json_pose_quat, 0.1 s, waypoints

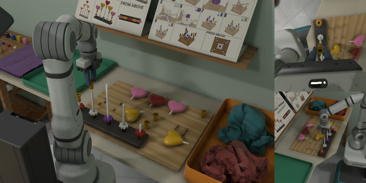R 372 118 1015, -1 0 -100, 99 -13 -1, 25. Base. Camera -497 -480 1685, 75 33 -57, 41 -91 2
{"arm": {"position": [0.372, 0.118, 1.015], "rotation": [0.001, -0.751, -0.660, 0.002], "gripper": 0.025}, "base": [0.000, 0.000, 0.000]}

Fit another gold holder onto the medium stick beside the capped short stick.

{"arm": {"position": [0.373, 0.118, 1.009], "gripper": 0.001}}
